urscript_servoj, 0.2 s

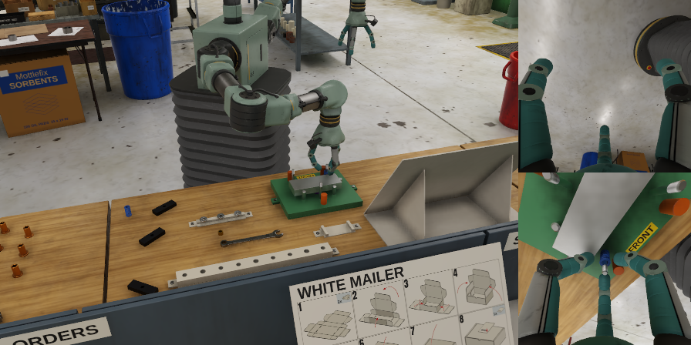R joints 86 55 -93 116 -127 104 79, 437 -273 68, -1 0 -100, -63 77 0, 31, tips 0 -25 147, 20 11 147, -20 11 147. L joints -10 120 5 106 -89 91 -100, 375 476 234, 0 0 -100, 0 -100 0, 142, tips 0 82 147, 71 -41 147, -71 -41 147. Torso joints 370. Base. Camera 684 -1477 788, -31 80 -52, 94 35 -3
servoj([1.5066, 0.9656, -1.6181, 2.0163, -2.2113, 1.8087, 1.3733]) # right
rq_move(198) # right
set_thumb([0.000, -0.025, 0.147]) # right
set_index([0.020, 0.011, 0.147]) # right
set_middle([-0.020, 0.011, 0.147]) # right
servoj([-0.1746, 2.1031, 0.0873, 1.8542, -1.5579, 1.5884, -1.7454]) # left
rq_move(0) # left
set_thumb([0.000, 0.082, 0.147]) # left
set_index([0.071, -0.041, 0.147]) # left
set_middle([-0.071, -0.041, 0.147]) # left
set_torso([0.370])
set_base([0.000, 0.000, 0.0000])

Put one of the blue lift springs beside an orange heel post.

servoj([1.5625, 0.9697, -1.6049, 2.0260, -2.1822, 1.8622, 1.3505]) # right
rq_move(199) # right
set_thumb([0.000, -0.024, 0.147]) # right
set_index([0.020, 0.012, 0.147]) # right
servoj([-0.1728, 2.1026, 0.0861, 1.8549, -1.5583, 1.5887, -1.7456]) # left
set_base([0.000, 0.000, 0.0001])
